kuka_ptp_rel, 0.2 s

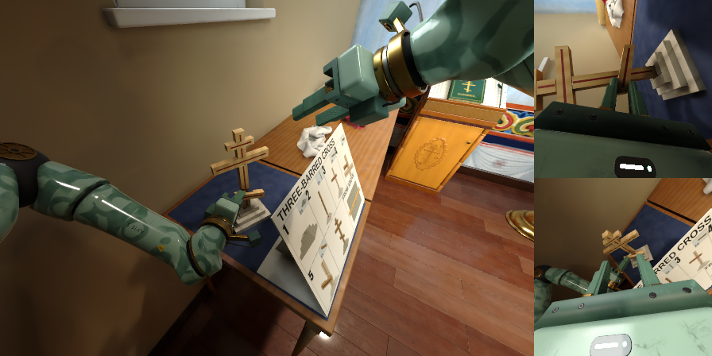R joints 108 44 -68 120 -119 80 -140, 495 -61 390, 51 58 -63, 44 -81 -39, 46. L joints 101 29 -129 126 21 -100 -134, 532 93 136, 94 -20 -27, -20 31 -93, 19. Torso joints 286. Base. Camera 172 3 529, 75 3 -66, 4 -100 0

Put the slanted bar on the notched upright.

R: PTP_REL {A1 0.07, A2 0.02, A3 0.05, A4 -0.03, A5 0.08, A6 0.05, A7 -0.05}
L: PTP_REL {A1 0.77, A2 1.30, A3 -0.14, A4 0.48, A5 -0.61, A6 2.18, A7 -0.89}
L: GRIP(9.3)
